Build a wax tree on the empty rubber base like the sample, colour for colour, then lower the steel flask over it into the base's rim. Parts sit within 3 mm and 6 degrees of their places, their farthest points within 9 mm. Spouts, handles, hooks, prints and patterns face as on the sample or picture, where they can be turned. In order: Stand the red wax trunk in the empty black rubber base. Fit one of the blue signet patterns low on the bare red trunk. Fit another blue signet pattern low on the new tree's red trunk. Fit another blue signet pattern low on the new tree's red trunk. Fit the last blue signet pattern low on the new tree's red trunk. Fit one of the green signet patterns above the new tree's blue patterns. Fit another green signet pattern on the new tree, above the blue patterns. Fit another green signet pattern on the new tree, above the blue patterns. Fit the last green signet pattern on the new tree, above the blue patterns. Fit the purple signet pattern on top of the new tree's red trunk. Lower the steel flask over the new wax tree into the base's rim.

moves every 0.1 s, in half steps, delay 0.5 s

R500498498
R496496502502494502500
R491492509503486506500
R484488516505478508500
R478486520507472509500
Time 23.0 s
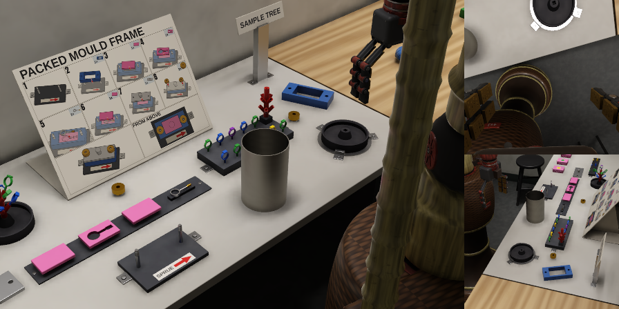C536 R576674544500600499589500546132e579534467

R476484523507468511500
R474484523507466513500
R474484525508466515500
R472484525507466513500
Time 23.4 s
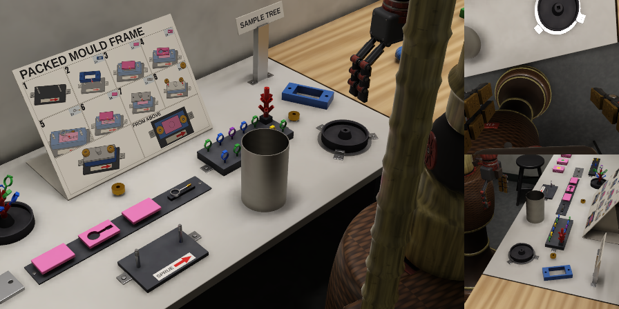C536 R575673546497600500585502552132e579534467

R472484525507464513500
R472484523507464513500
R472484525508466515500
R472482525508466515500
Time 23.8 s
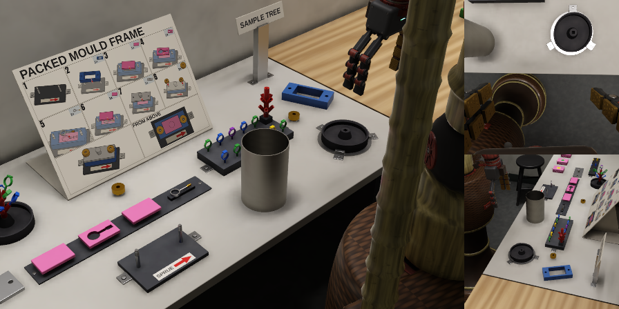C536 R569671551488599504570506571132e579534468

R474482525509464513500
R474484523509464513500
R472484523507466513500
R472484523507466513500
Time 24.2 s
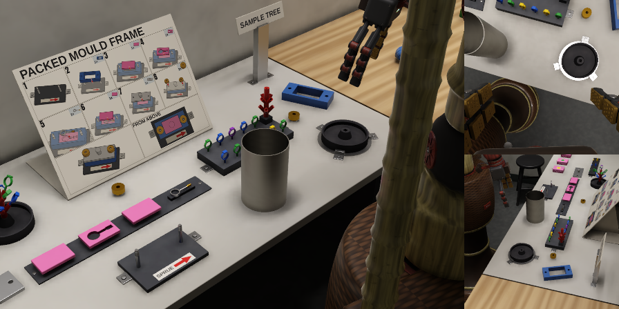C536 R563668557478597504548508587132e579535471

R474484523507466513500
R476484523507468513500
R478486518507472511500
R481488514505476510500
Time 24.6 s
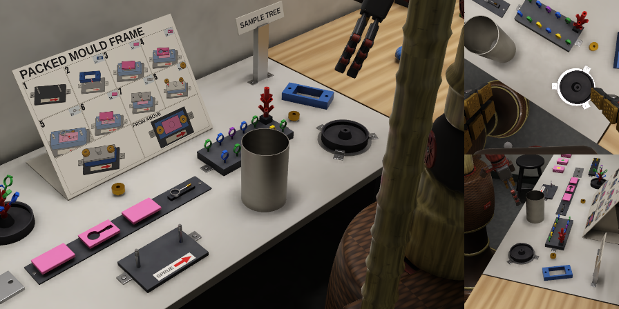C536 R557665562467594502522506597132e580537475

R487490509505484508500
R494494503502494504500
hold
hold
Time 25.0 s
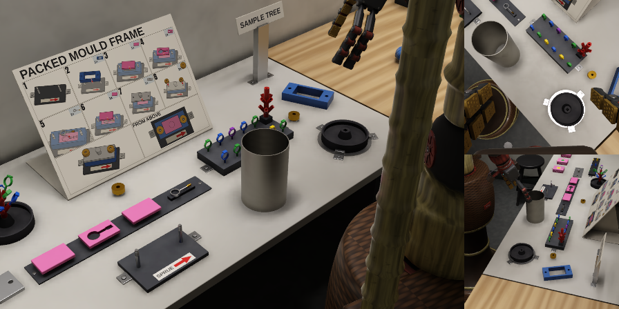C536 R552662568459591497498502600132e580539482

hold
hold
hold
R500494496
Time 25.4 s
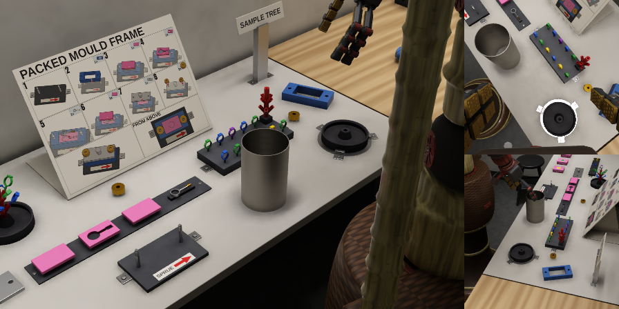C536 R549661570455589494488500599132e580541485

hold
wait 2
R498500500500498500460
R485510512501492494460
R470520525505486487460
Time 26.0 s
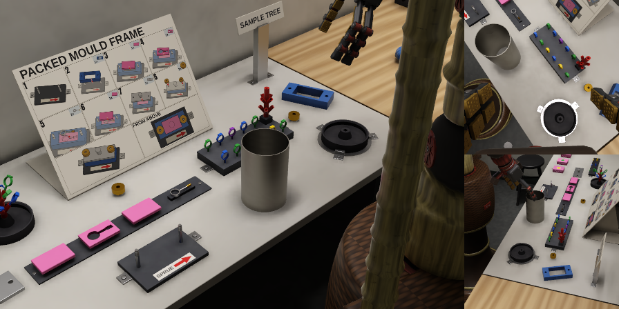C536 R549661570455589495488500599132e580541485

R456532541508478483500
R451538547510474481500
R456534541508478483460
R465524532509484487460
R472520525507486489460
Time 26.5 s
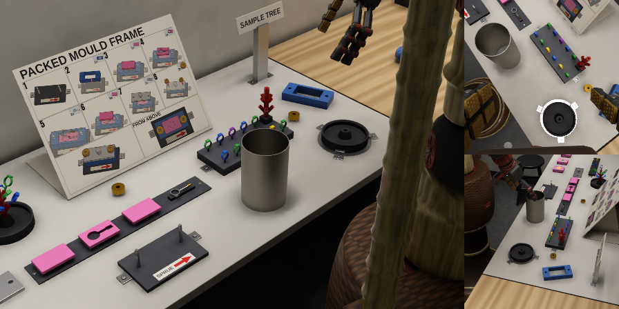C536 R549662570457590494485500599132e579542487

R474518525507486489460
R473520527507484489460
R471522527507484489460
R471524527505486489460
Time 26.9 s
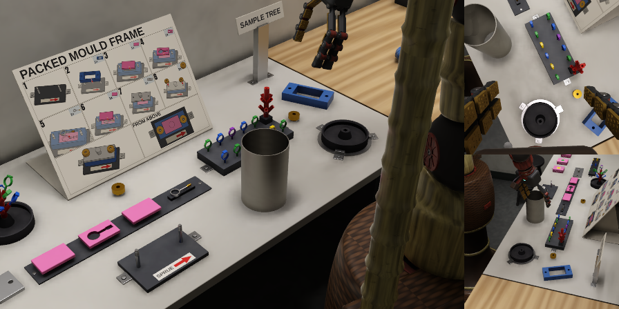C536 R539670580470595492468498595114e572547496

R471524529507486487460
R464530538509480485500
R454540545510476483500
R458550540508478483500
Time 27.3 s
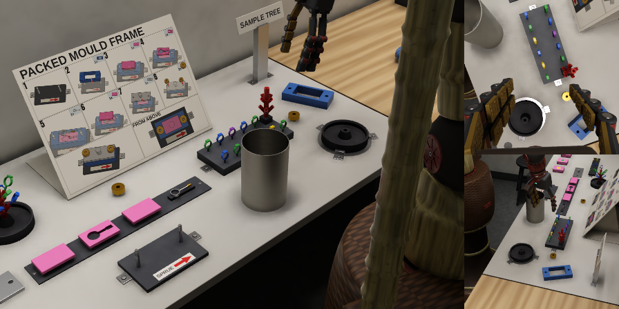C536 R533675586479598494458497590077e566552502

R469550529507482487500
R484542516505490493500
R494532505504496498500
R500518500
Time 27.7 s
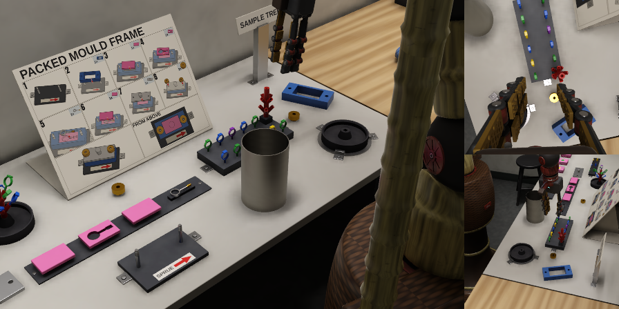C536 R526681593489599496446498584041e559558508

hold
hold
hold
hold
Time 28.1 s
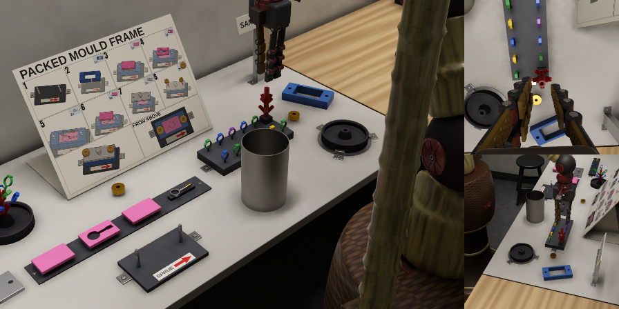C536 R518692600499600499435500576028e551567515

hold
R504496498
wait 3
R502504498
R502510498500500498500
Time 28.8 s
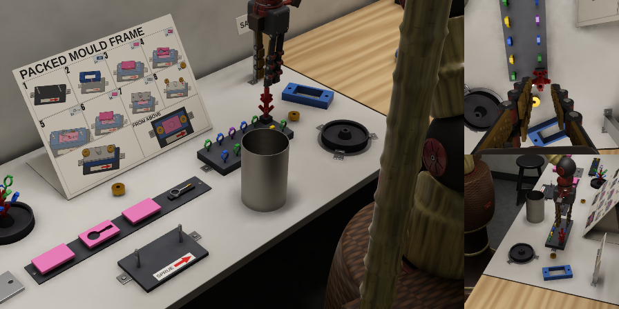C536 R518695600499600500435499576028e550569516

R504518498
R502520500500500500492
R502522498
R502522498500500500500
R502520498
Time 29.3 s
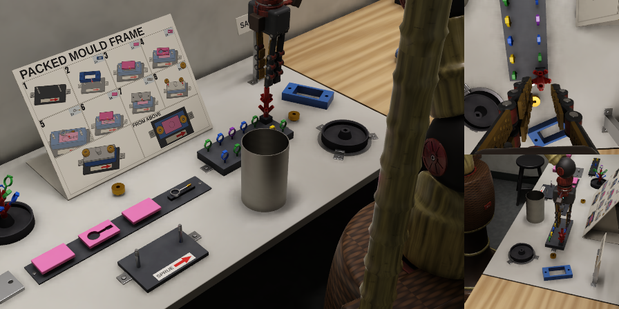C536 R518695600499600500435499576028e550569516

R502514498
hold
R502498498
R502496498500500500480
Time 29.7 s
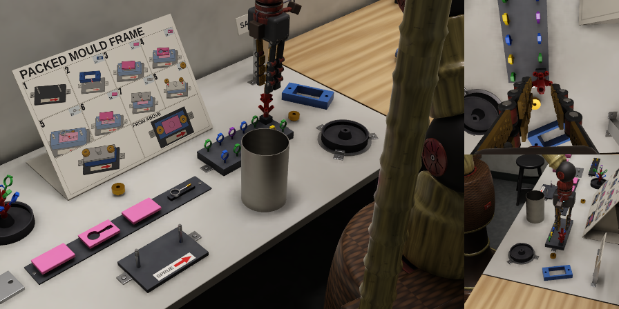C536 R518700600500600500435500576028e550572518

hold
hold
hold
hold
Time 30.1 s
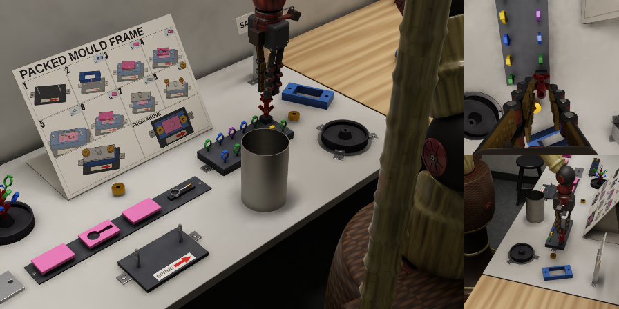C536 R519704600500600500435500576020e549574519

hold
hold
hold
R502482498
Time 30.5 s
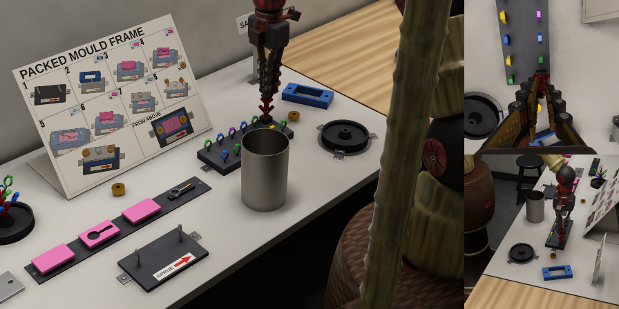C536 R519704600500600499435501576011e549574519

R504468498
R517460494
R533462487
R554468480
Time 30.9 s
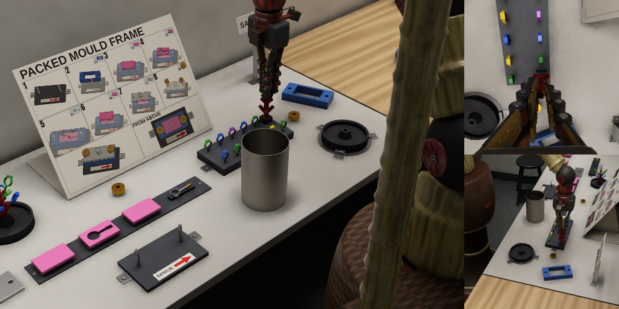C536 R519704600500600499435501576010e549574519

R574474476
R591482471
R601488468
R605492465
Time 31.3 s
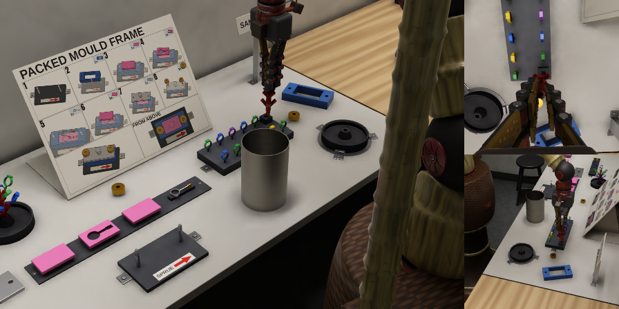C536 R521698600500600500435500576010e551571517

R603492465
R593496466
R580502472
R560510480
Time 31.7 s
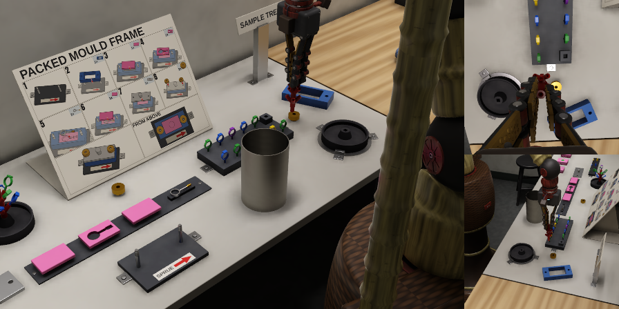C536 R537694595500600500435500576010e559563512

R541516486
R519520490
R505518493
R500510496
